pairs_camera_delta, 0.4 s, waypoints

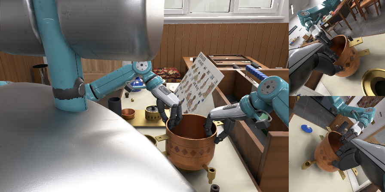R 216 132 682, -9 88 47, -79 -35 50, 0, tips 16 42 123, 23 56 125, 6 56 125. L 90 98 772, 12 94 32, -79 -10 61, 0, tips 16 -38 124, 26 -52 126, 7 -52 126. Base. Camera 529, -1 -92 -40

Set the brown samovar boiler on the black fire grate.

R: position x=-1 y=-23 z=-10 rotation rx=+0.1 ry=+0.0 rz=+0.0 thumb thumb_x=+2 thumb_y=+22 thumb_z=-11 index index_x=-2 index_y=-12 index_z=-5 middle middle_x=+0 middle_y=-11 middle_z=-5 | L: position x=-1 y=-23 z=-10 thumb thumb_x=+2 thumb_y=-25 thumb_z=-11 index index_x=-6 index_y=+14 index_z=-6 middle middle_x=-2 middle_y=+12 middle_z=-7 | base forward=+0 left=+0 turn_left=+0.0
